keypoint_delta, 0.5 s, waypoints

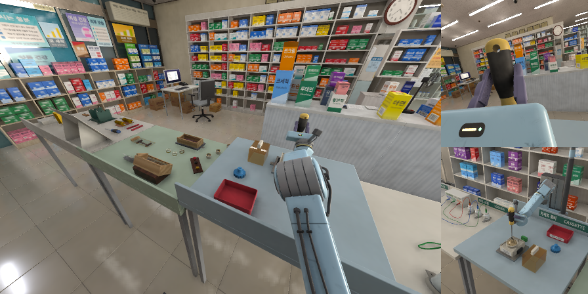R 404 279 643, 28 -59 76, 94 1 -34, 36. Base. Camera 552, 0 53 85, 100 0 0

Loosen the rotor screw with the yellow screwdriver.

R516503500501501492435499523 B500500500
